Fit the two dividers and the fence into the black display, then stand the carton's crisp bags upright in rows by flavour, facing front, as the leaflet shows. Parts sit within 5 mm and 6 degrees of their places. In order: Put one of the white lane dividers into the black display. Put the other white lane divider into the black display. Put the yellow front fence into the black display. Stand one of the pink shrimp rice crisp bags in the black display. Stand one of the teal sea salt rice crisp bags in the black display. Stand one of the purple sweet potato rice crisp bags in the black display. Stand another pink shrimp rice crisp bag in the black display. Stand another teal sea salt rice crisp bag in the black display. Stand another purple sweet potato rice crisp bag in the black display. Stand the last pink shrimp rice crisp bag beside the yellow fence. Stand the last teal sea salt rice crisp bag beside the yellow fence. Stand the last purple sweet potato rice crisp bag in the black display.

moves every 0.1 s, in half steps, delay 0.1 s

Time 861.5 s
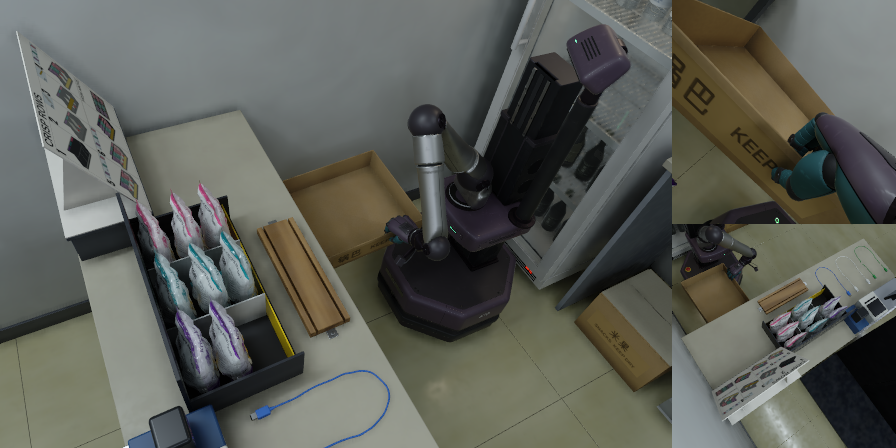C550 R570825504492592538440465572000t515538624i521552626m504550625r488549621l473550609e580721523

R502452502e498452496
R502450500e500452496
R502450502e500452498
R500450502e500452498
R500450502e500452498
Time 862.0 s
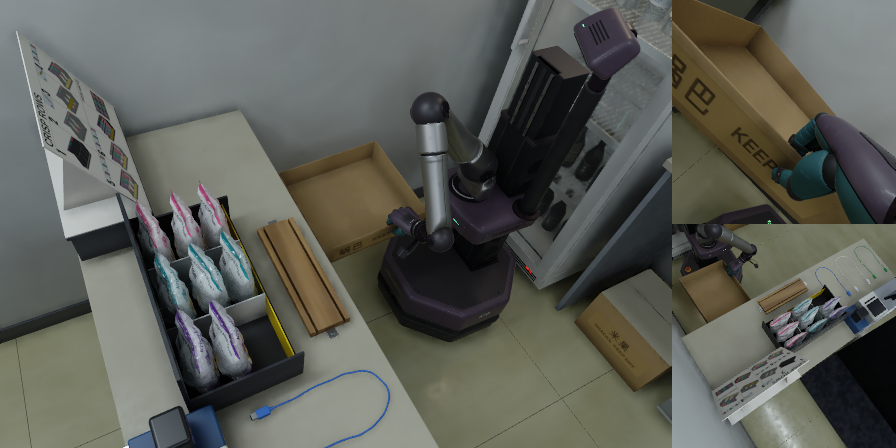C550 R570815504492592538440465572000t515538624i520552626m504550625r488549621l472550609e580711522

R500452500e498454496
R500450500e500452498
R500450502e500452498
R500450502e500452498
R502450502e500452498
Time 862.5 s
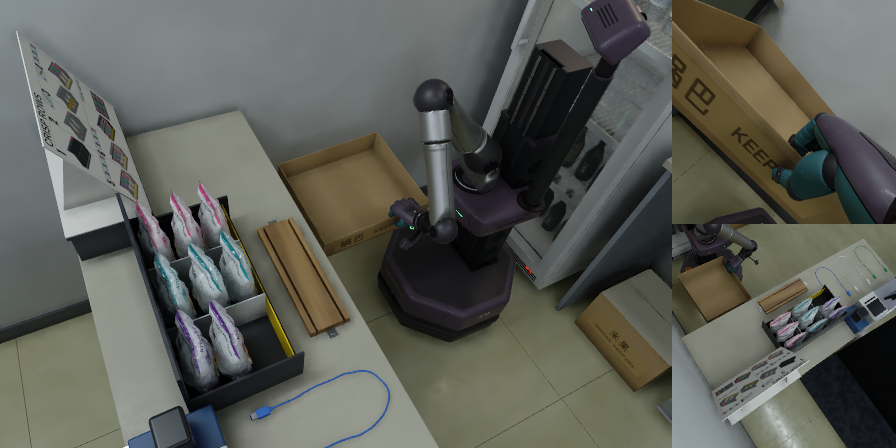C550 R570805504492592538440465572000t515538624i520552626m504550625r488549621l472550609e580701523

R502452502e498454496
R502450502e498452496
R500448502e500450498
R500450502e500452496
R500450502e500452496
